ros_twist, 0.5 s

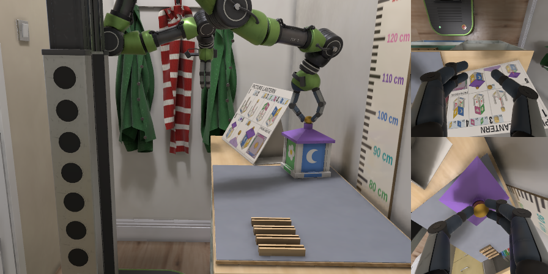R 605 22 200, 13 -8 -99, 87 -47 15, 19, tips 0 -17 144, 12 17 146, -12 19 146. L 272 305 280, 1 0 -100, 9 100 0, 41, tips 0 30 145, 12 -28 147, -12 -28 146. Base. Camera 276 -1116 395, 0 97 -23, 100 1 1

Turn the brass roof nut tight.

right_twist: {linear: {x: 0.004, y: 0.001, z: -0.001}, angular: {x: -0.01, y: -0.01, z: -2.09}}
right_gripper: {position: 0.004}
right_thumb: {thumb_x: 0.000, thumb_y: 0.000, thumb_z: 0.000}
right_index: {index_x: 0.000, index_y: 0.000, index_z: 0.000}
right_middle: {middle_x: 0.000, middle_y: 0.000, middle_z: 0.000}
left_twist: {linear: {x: 0.000, y: 0.000, z: 0.000}, angular: {x: 0.00, y: 0.00, z: 0.00}}
left_gripper: {position: 0.041}
left_thumb: {thumb_x: 0.000, thumb_y: 0.000, thumb_z: 0.000}
left_index: {index_x: 0.000, index_y: 0.000, index_z: 0.000}
left_middle: {middle_x: 0.000, middle_y: 0.000, middle_z: 0.000}
cmd_vel: {linear: {x: 0.000, y: 0.000}, angular: {z: 0.000}}
